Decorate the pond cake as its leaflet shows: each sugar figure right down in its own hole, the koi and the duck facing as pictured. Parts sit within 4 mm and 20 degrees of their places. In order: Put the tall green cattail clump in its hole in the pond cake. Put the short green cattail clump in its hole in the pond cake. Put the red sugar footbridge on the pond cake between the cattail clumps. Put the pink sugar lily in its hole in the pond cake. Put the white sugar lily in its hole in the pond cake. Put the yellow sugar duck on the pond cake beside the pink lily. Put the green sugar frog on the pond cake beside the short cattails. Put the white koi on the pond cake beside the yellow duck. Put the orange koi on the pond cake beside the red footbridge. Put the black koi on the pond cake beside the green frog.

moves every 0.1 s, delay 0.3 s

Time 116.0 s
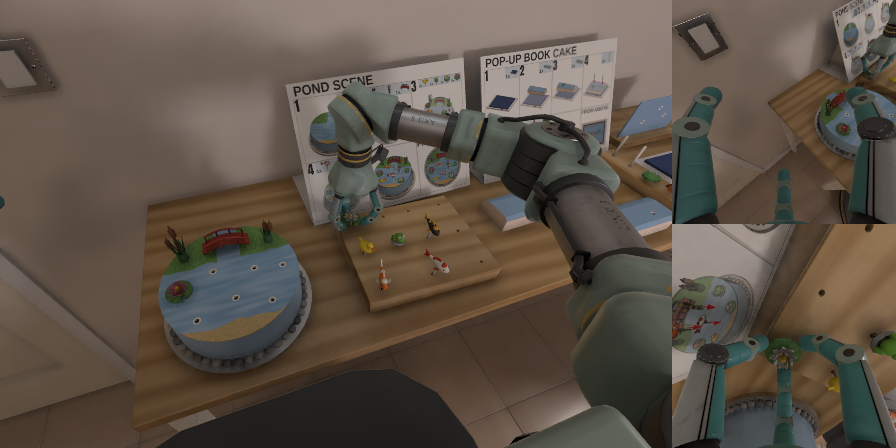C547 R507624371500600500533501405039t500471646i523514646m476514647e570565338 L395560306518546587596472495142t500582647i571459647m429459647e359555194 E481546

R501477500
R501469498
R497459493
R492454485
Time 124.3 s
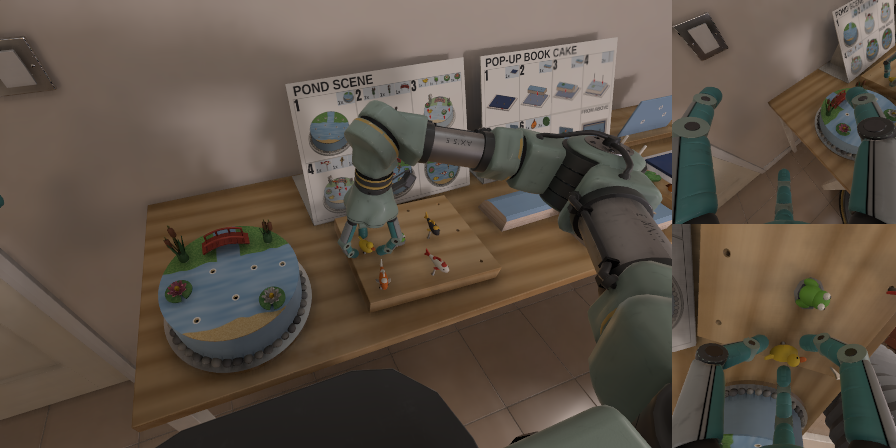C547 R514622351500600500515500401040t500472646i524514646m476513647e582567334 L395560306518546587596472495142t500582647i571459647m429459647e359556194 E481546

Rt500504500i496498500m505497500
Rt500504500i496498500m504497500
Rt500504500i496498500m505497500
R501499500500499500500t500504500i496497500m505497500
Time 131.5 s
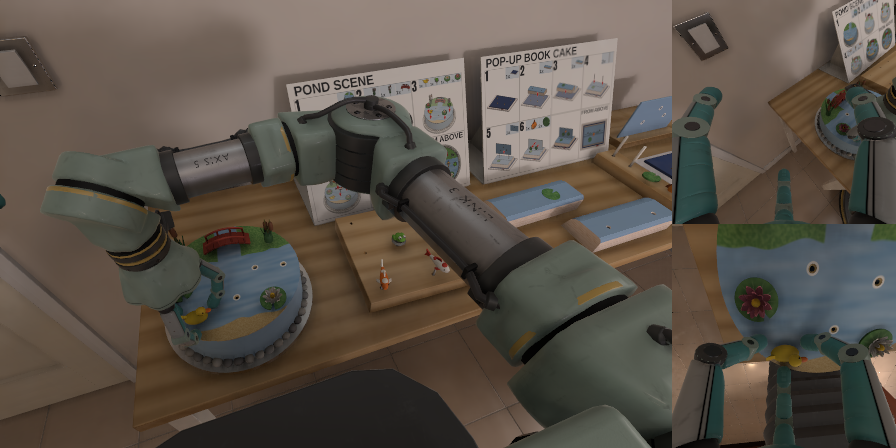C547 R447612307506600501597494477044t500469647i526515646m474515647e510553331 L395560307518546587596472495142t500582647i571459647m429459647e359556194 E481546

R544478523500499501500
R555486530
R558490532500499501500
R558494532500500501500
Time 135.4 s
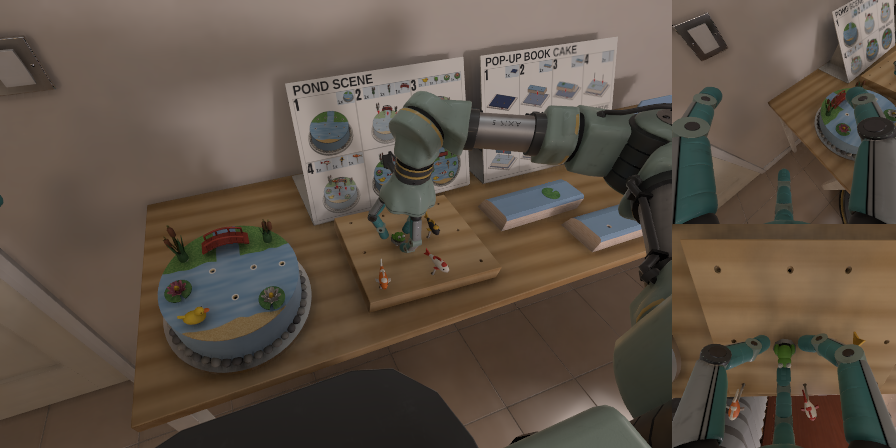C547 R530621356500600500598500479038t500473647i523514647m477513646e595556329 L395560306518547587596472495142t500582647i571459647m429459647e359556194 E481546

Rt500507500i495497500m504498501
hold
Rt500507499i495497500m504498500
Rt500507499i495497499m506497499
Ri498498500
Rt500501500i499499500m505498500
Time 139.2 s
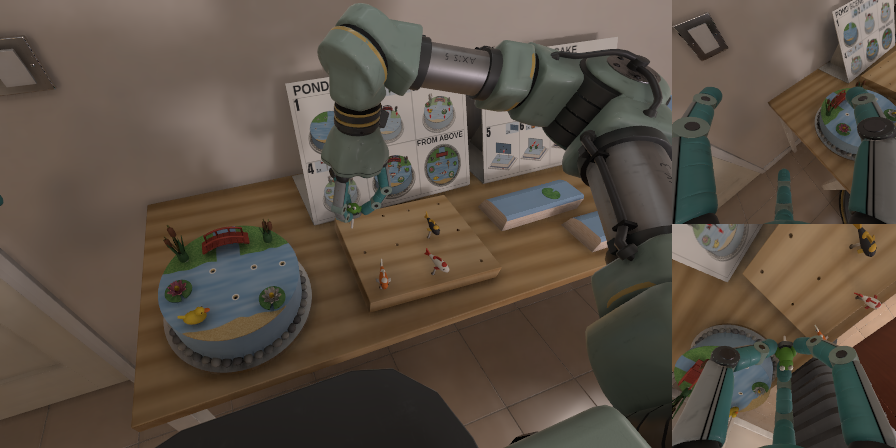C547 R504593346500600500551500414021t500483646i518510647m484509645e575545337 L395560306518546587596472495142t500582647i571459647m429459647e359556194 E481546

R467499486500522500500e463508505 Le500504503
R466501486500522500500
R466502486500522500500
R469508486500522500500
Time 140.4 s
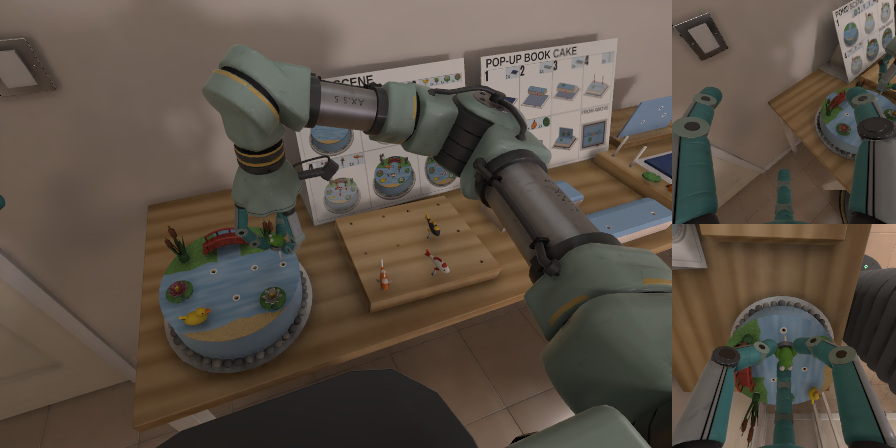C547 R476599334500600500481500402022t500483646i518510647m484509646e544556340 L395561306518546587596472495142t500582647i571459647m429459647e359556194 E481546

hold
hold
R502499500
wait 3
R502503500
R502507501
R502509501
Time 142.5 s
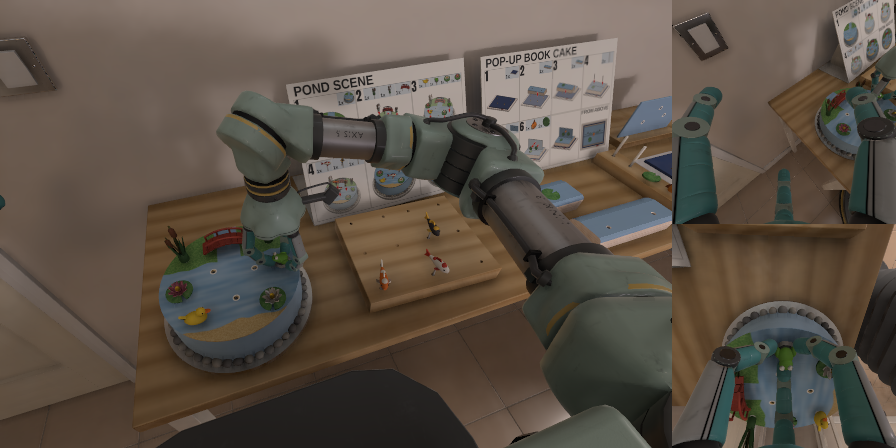C547 R476612335500600500482500402022t500483647i518510647m484509646e545564340 L395561306518546587596472495142t500582647i571459647m429459647e359556194 E481546

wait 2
Rt500504498i494495497m503499499
Rt500501500i499500500m500500501
Rt500499500i501501500m499501500
Rt500497500i502501500m497501500
Rt500496500i503501500m496502500
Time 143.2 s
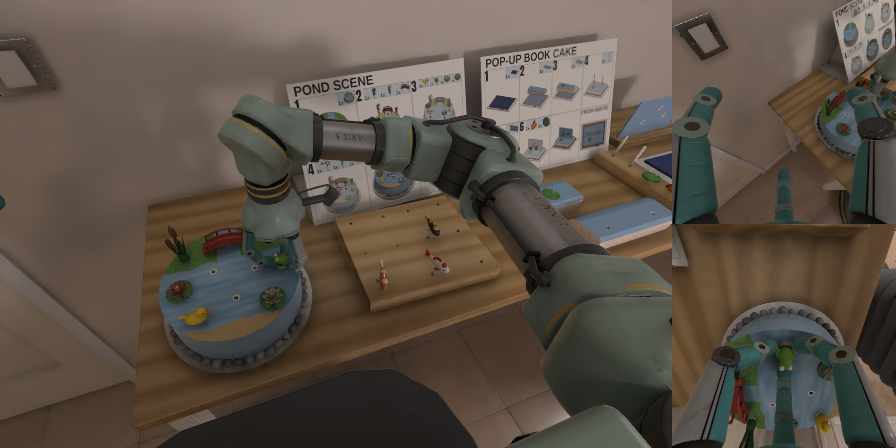C547 R476612335500600500482500402022t500482647i518510647m484509646e546565340 L395561306518546587596472495142t500582647i571459647m429459647e359556194 E481546

Rt500492500i506503500m493504500
Ri504502500m495503500
Rt500494500
Rt500498500
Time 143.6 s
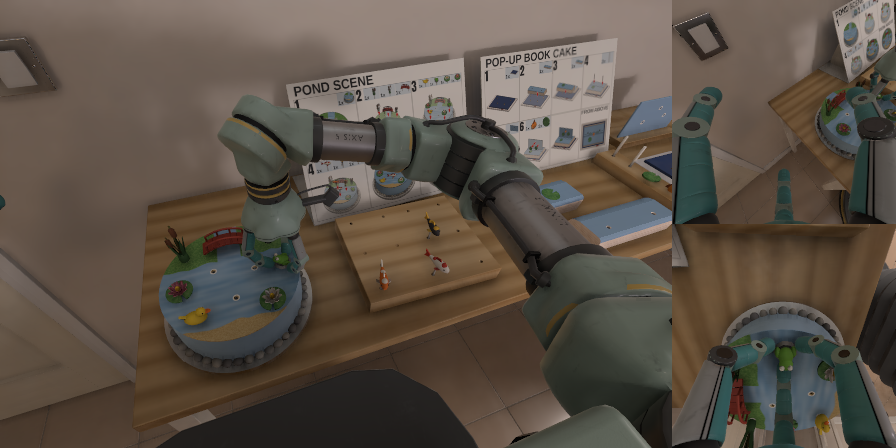C547 R476613335500600500482500402029t500479647i521512647m481511646e546565340 L395561306518546587596472495142t500582647i571459647m429459647e359556194 E481546

hold
R501496499t500501500
R501490499
R505481499
R512474499499498501500
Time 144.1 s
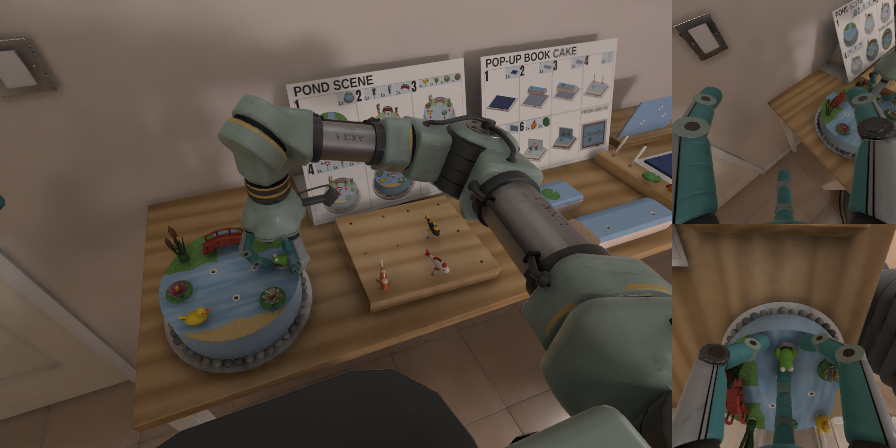C547 R476613335500600500482500402039t500472647i524514647m477513646e546565340 L395561306518546587596472495142t500582647i571459647m429459647e359556194 E481546

R526472501498496503500
R542475502497494504500
R555482503497494504500e557498496
R562487503497494504500
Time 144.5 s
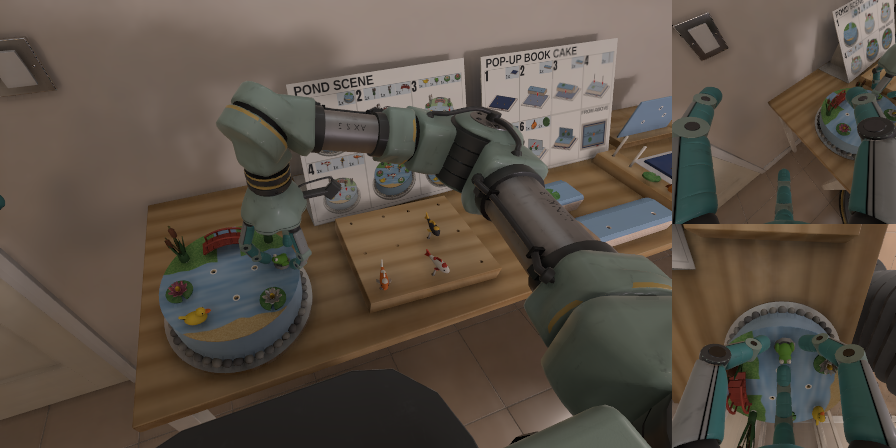C547 R478607335500600500482500402038t500473647i524514647m477513646e547562340 L395561306518546587596472495142t500582647i571459647m429459647e359556194 E481546

R563493502497494504500
R563495502497493505500
R562498502497493505500
R563500503498493505500
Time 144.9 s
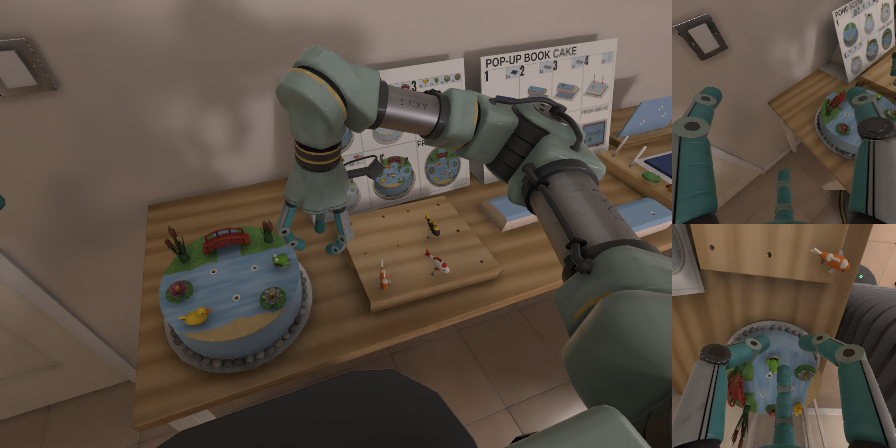C547 R494600336495600496489496401038t500473647i524514647m477513646e566560339 L395560306518546587596472495142t500582647i571459647m429459647e359556194 E481546

R563503503498494504500
R563505503498494505500
R559508502497494505500
R555512502497493505500
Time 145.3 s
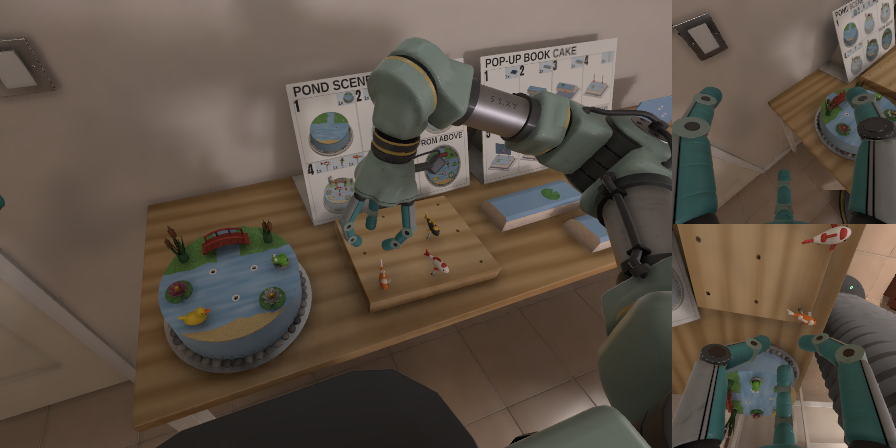C547 R517599337489599492499492400038t500473647i524514647m477513646e590560331 L395561306518546587596472495142t500582647i571459647m429459647e359556194 E481546

R544516502498494504500
R530520501499495503500
R516517500499497502500
R506510499
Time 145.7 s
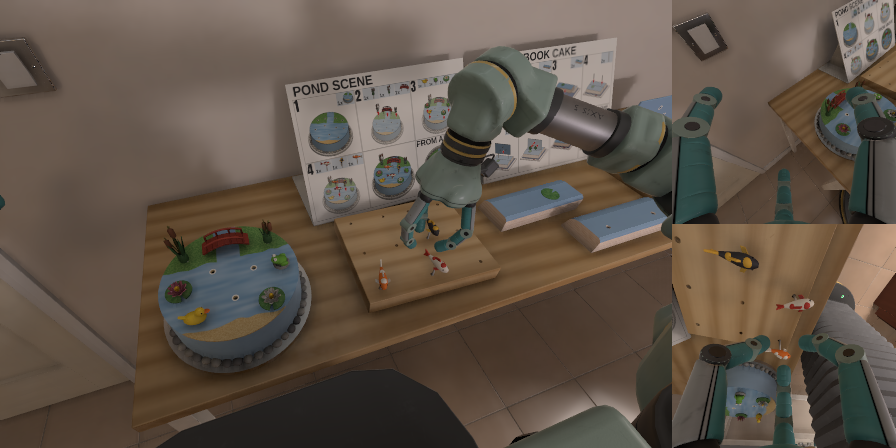C547 R538602339483598488507489401038t500473647i524514647m477513646e610560318 L395560307518546587596472495142t500582647i571459647m429459647e358556194 E481546

hold
hold
hold
hold
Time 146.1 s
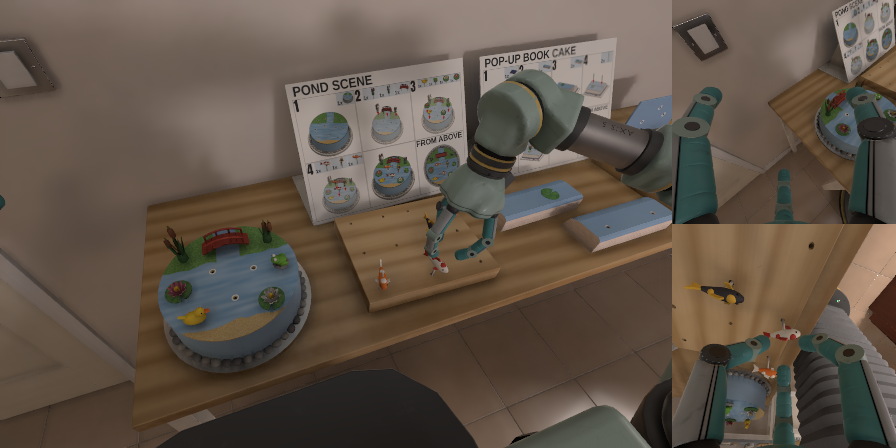C547 R546609339481597485512487402038t500473647i524514647m477513646e617561311 L395560307518547587596472495142t500582647i571459647m429459647e358556194 E481546

hold
hold
R499499499
hold
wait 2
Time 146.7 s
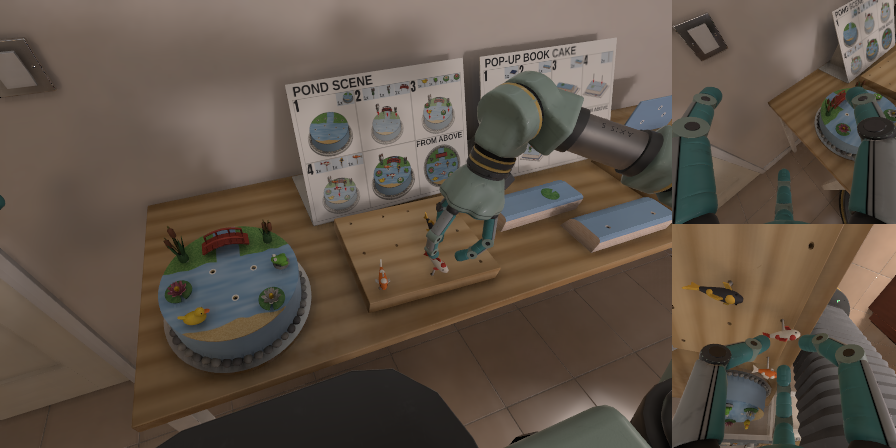C547 R546609339481597485512487402038t500473647i524514647m477513646e617561311 L395560307518547587596472495142t500582647i571459647m429459647e358556194 E481546

R501505498501495501500
R501511498501492501500
R501518498501492501500
R501521499500496500500
R501519499
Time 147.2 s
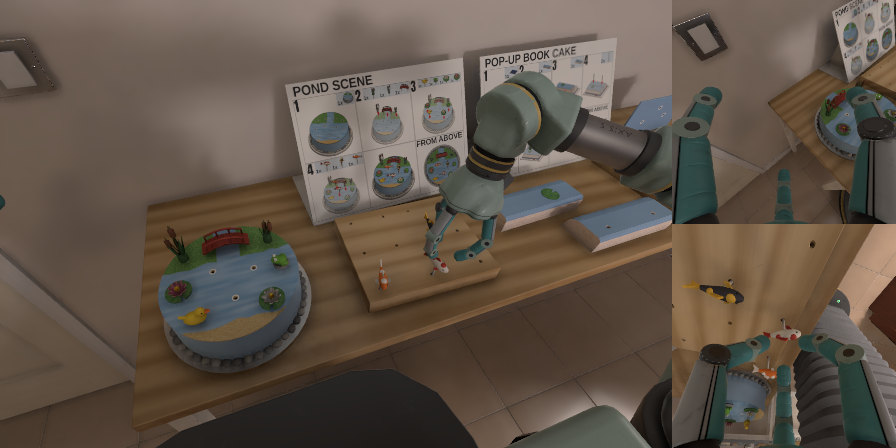C547 R545609339481597485513488402038t500473647i524514647m477513646e616562312 L395560307518547587596472495142t500582647i571459647m429459647e358556194 E481546

R500513499
hold
R500501499
hold
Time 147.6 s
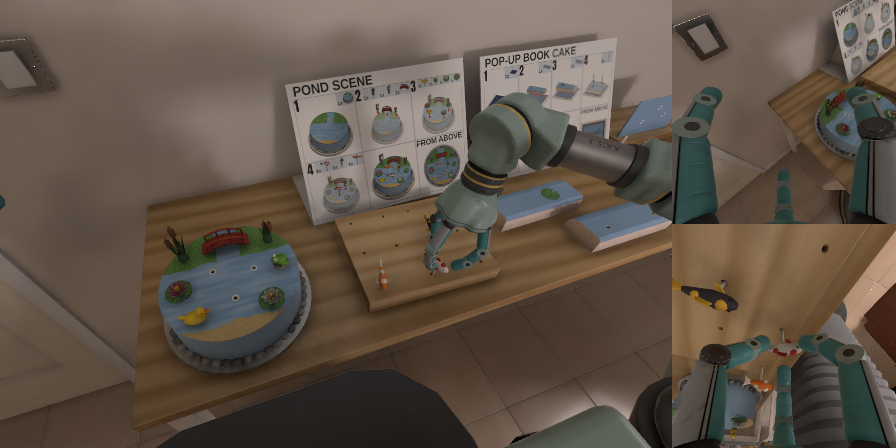C547 R546617339481597484521488403038t500473647i524514647m477513646e616564311 L395561307518547587596472495142t500582647i571459647m429459647e358556194 E481546

hold
Rt500506500i495497500m504498500
hold
Rt500506500i495497500
Rt500506500i495497500m504498501
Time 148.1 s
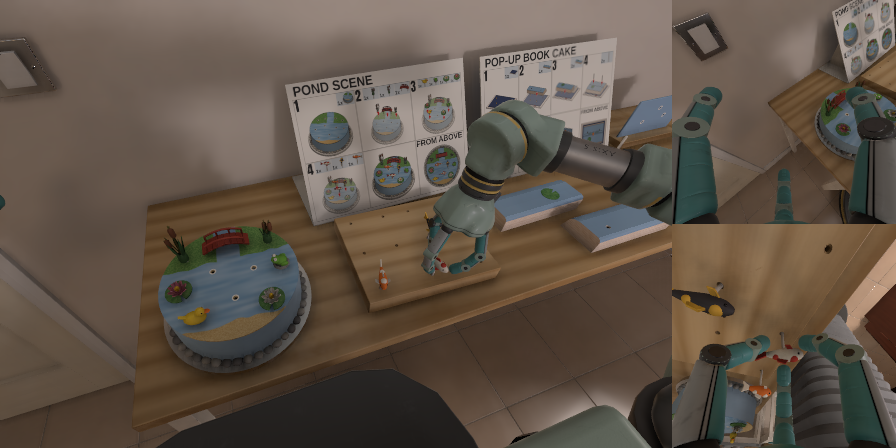C547 R546618339481597484520488403038t500473647i524514647m477513646e616565311 L395560307518546587596472495142t500582647i571459647m429459647e358556194 E481546

Rt500506500i495497500m504498501
Rt500506500i495497500m504498500
Rt500506500i495497500m506497500
Rt500501499i498499499m502499499
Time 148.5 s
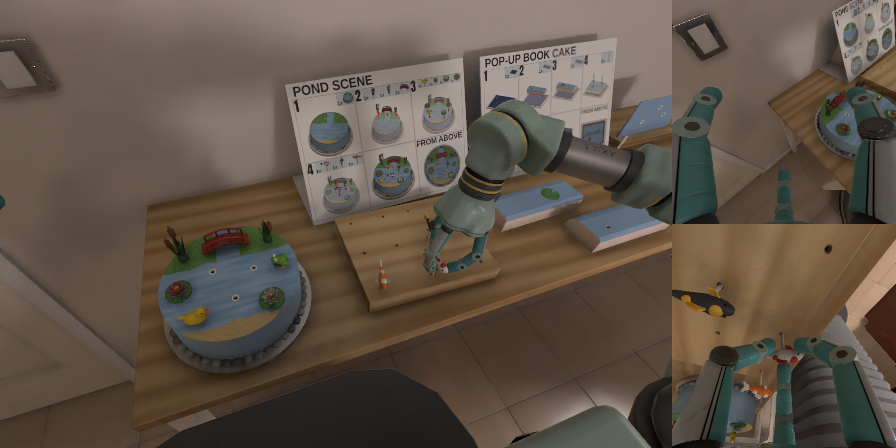C547 R546618339481597484520488403024t500482647i518510647m481511647e616565311 L395560307518547587596472495142t500582647i571459647m429459647e358556194 E481546

Rt500504498i495497497m505497497
Ri495498497
Rt500505498i494498498m505497498
hold
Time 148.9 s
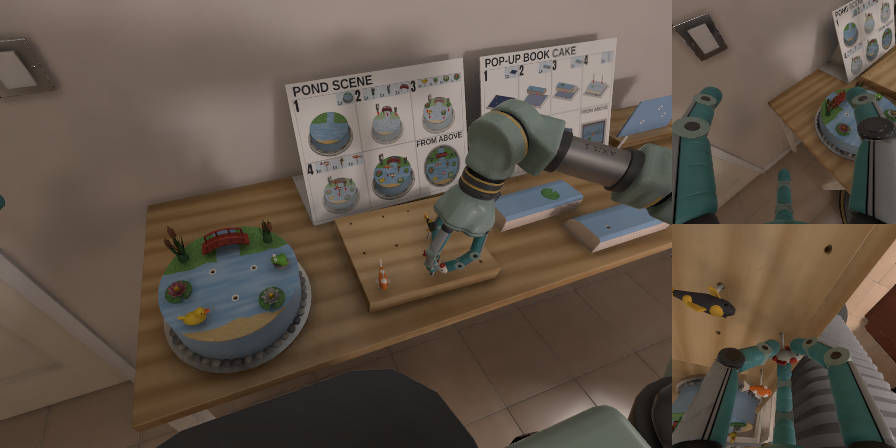C547 R546618339481597484520488403018t500485647i515508647m484510647e616565311 L395560307518547587596472495142t500582647i571459647m429459647e358556194 E481546

hold
R500494499m505497498
R500488499
R500477499
R499468499
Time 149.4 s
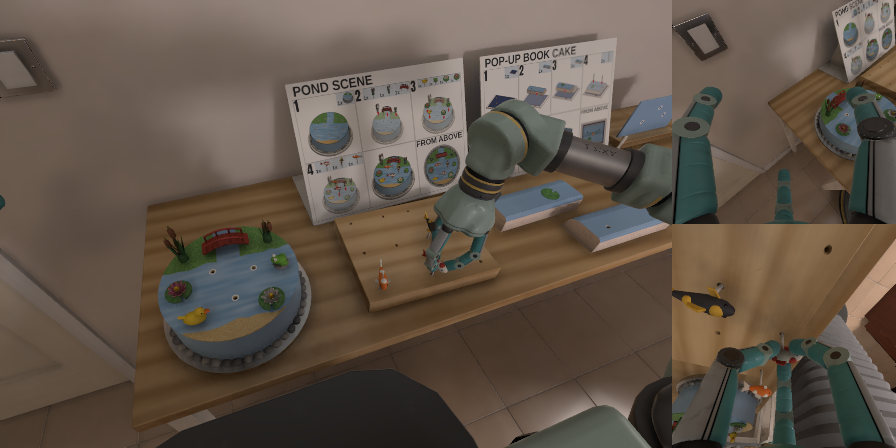C547 R546618339481597484520488403015t500486647i514507647m485509647e616565311 L395560307518547587596472495142t500582647i571459647m429459647e358556194 E481546

R491460497500496500500
R480456495500491500500
R465460491500486500500
R454467489500482500500
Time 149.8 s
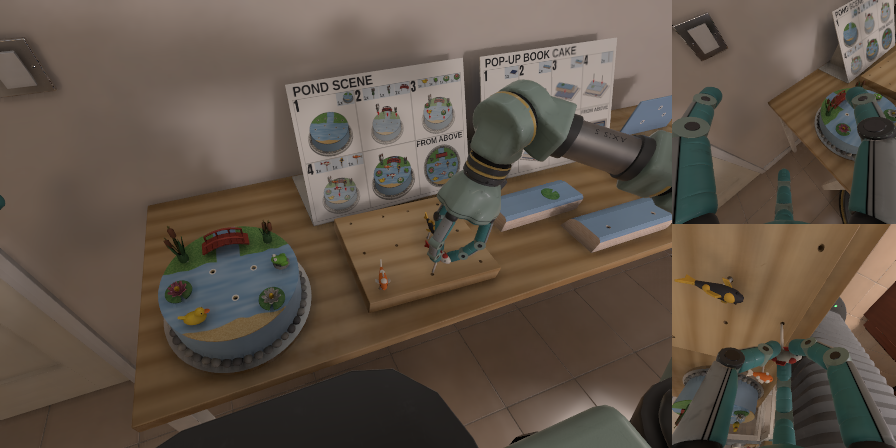C547 R545610339481597485520488403015t500487646i514507647m484509647e616562312 L395560307518546587596472495142t500582647i571459647m429459647e358556194 E481546

R446475487500480500500i495500498
R443479487500479500500
R441483486500479500500
R441486485500479500500
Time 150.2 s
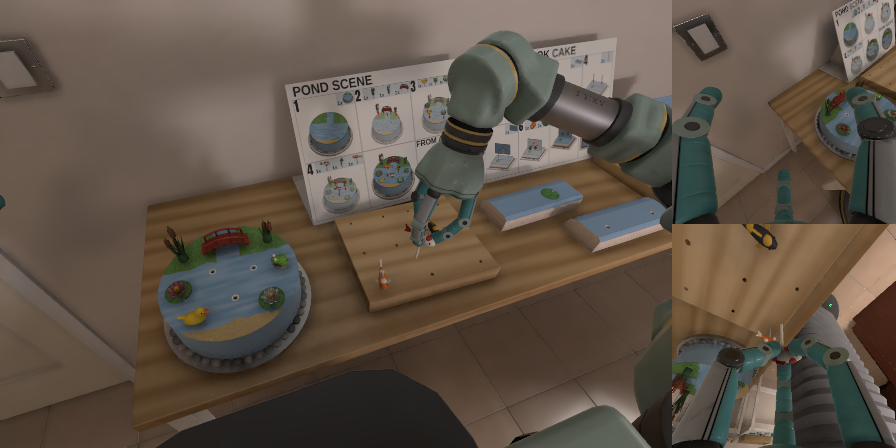C547 R532597336484597482538489408015t500487646i514507647m484509647e607558321 L395561307518547587596472495142t500582647i571459647m429459647e358556194 E481546

R441490485500480500500
R441491486500480501500
R441493486500480501500
R440494486500479501500
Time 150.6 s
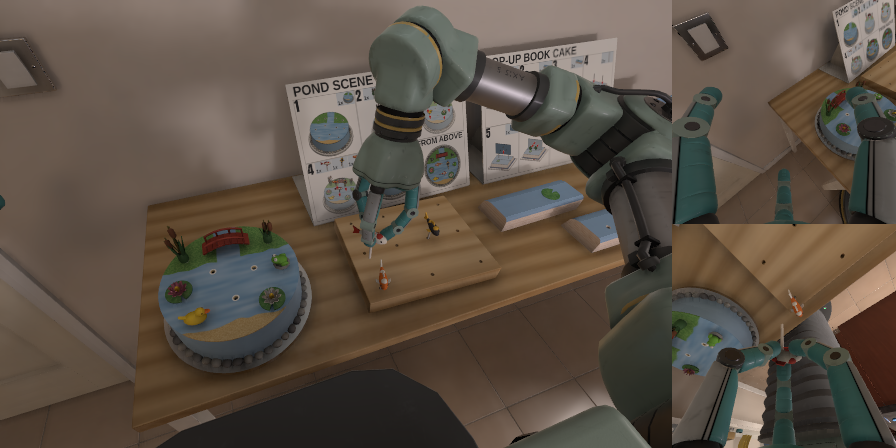C547 R511591331490597478561488421015t500487646i513507647m484509647e587554333 L395561307518547587596472495142t500582647i571459647m429459647e359556194 E481546

R441497486500479500500
R441499486500480500500e431493503
R441501486500480501500 Le500503504
R443505486500480501500
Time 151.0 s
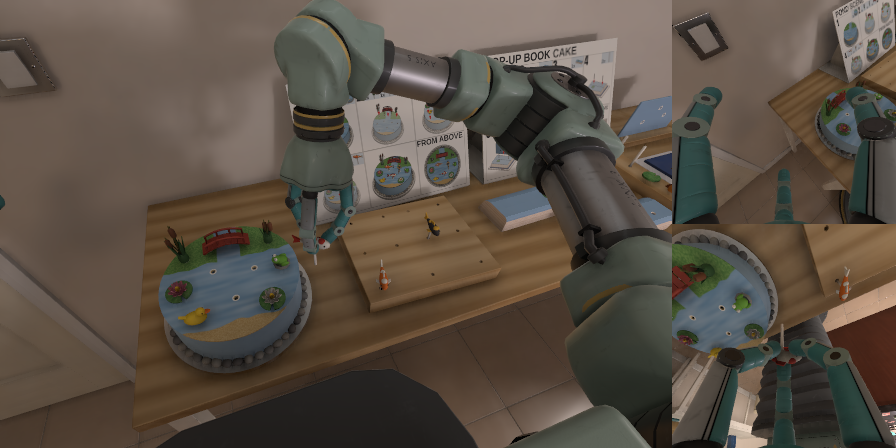C547 R490589325496597476579488440015t500487646i513507647m484509647e563550340 L395561306518547587596472495142t500582647i571459647m429459647e359556194 E481546

R449508488500479501500
R460514489500480501500
R476517493500483501500i494500497m506496497
R490517496501487501500i493499497m507496497
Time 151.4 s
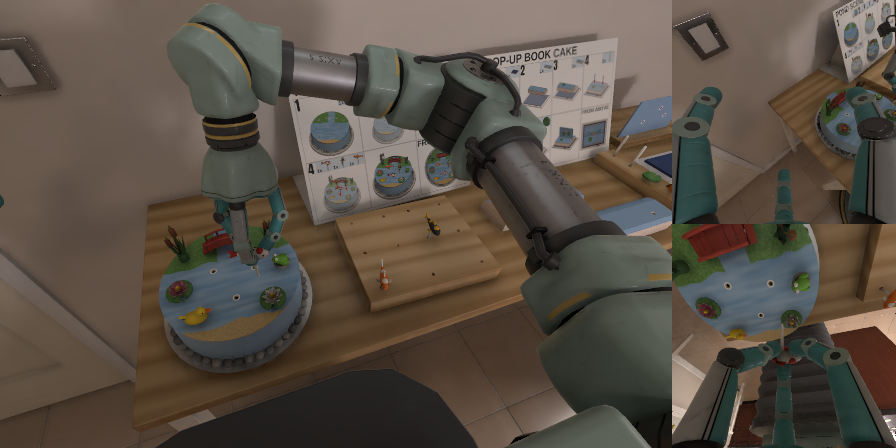C547 R468590320503597476592488462015t500487646i513507647m484509647e538547339 L395560306518546587596472495142t500582647i571459647m429459647e359556194 E481546

R498512499501492501500t500502499i496500498m506497497
Rm506497498
hold
hold
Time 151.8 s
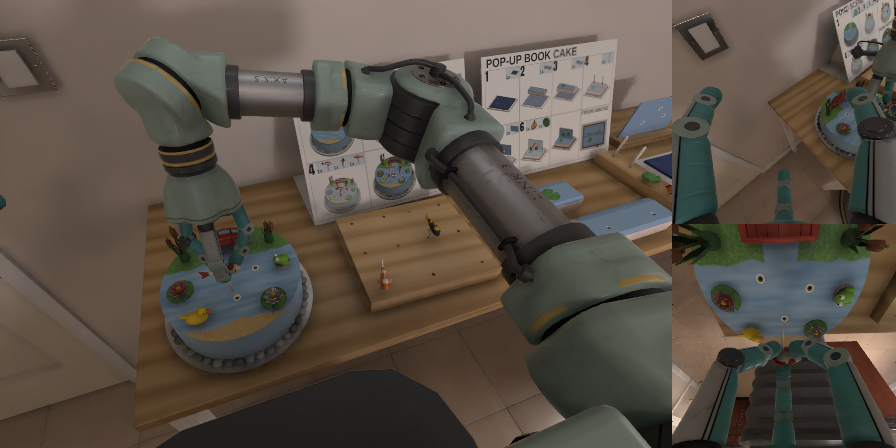C547 R460595318507597476597488480015t500487646i512508646m484509647e526547337 L395561306518546587596472495142t500582647i571459647m429459647e359556194 E481546

hold
hold
hold
R503499499m507497497
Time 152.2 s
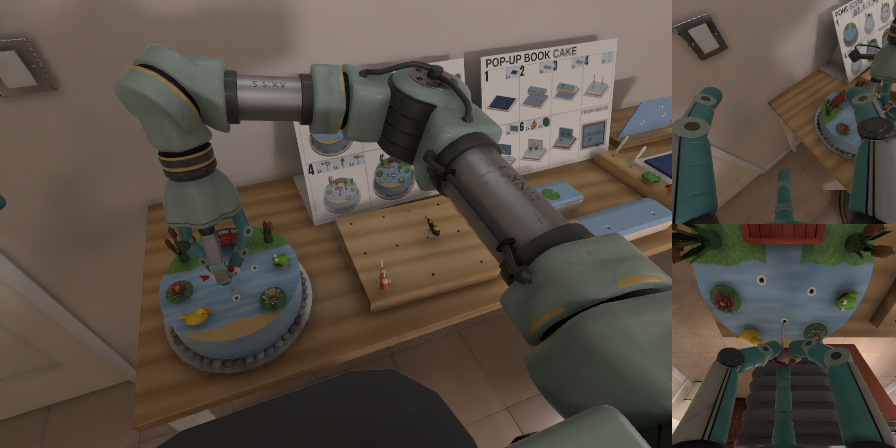C547 R459597318508597477598488483015t500487646i513508646m484509647e525548337 L395561306518546587596472495142t500582647i571459647m429459647e359556194 E481546

hold
hold
hold
R502502501495496498500
R502505503490493497500
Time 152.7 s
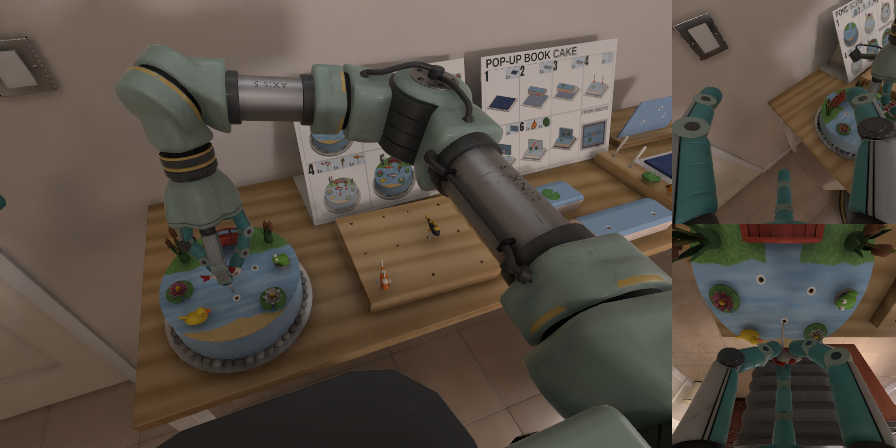C547 R460597318507597477598489483015t500487646i513508646m484509647e525548337 L395561306518546587596472495142t500582647i571459647m429459647e359556194 E481546

R502506503491494497500
R502505501495497499500
R502504499
R502503499
R502505499
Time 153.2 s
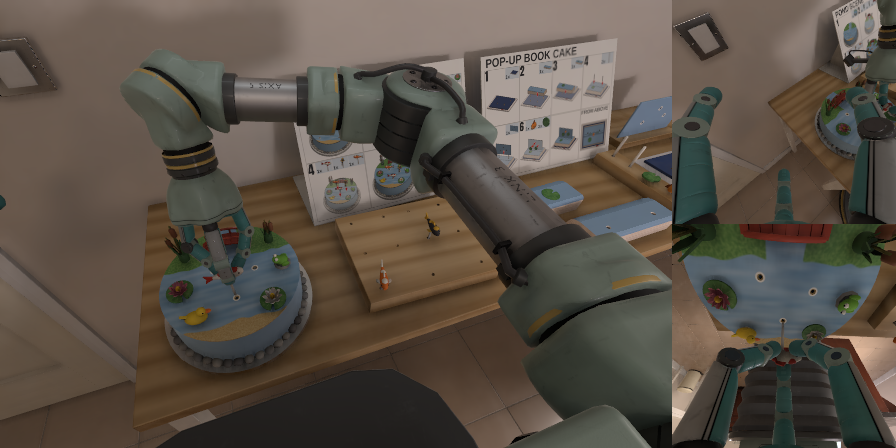C547 R460599319512594469598484490015t500487646i513508646m484509647e523548336 L395561306518546587596472495142t500582647i571459647m429459647e359556194 E481546

R502507499
R501511499
R501512499
R501513499
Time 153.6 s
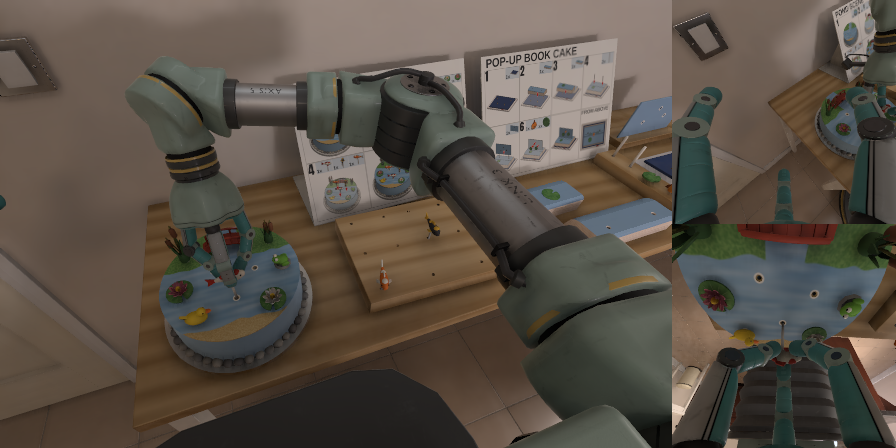C547 R460600319512594468598484491015t500487646i513508646m484509647e523549336 L395561306518546587596472495142t500582647i571459647m429459647e359556194 E481546

R502513499e498512500
R502511499e498512499 Le499503501
R502508499
hold
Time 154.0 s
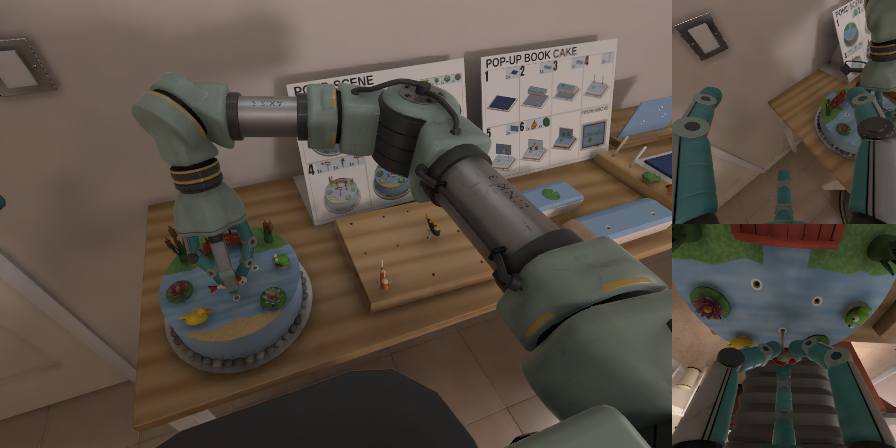C547 R460605319512594468598484491015t500487646i513508646m484509647e523552336 L395561306518546587596472495142t500582647i571459647m429459647e359556194 E481546

R502502499
hold
hold
hold
